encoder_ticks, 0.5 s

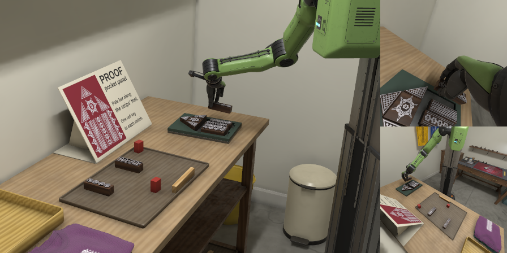R joints 0 40 74 -90 114, 326 -578 104, 1 -12 -99, -49 -87 10, 22, tips 14 30 124, 23 66 125, 6 66 125, -10 43 55. Torso joints 867. Base. Camera 739 1454 854, -14 -91 -39, -99 14 3
2046,2503,2888,1020,3349,22,14,30,124,23,66,125,6,66,125,-10,43,55,867,0,0,2048

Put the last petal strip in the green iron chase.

2080,2478,2787,1096,3356,7,16,58,113,21,52,121,5,50,118,-10,43,55,867,0,0,2048
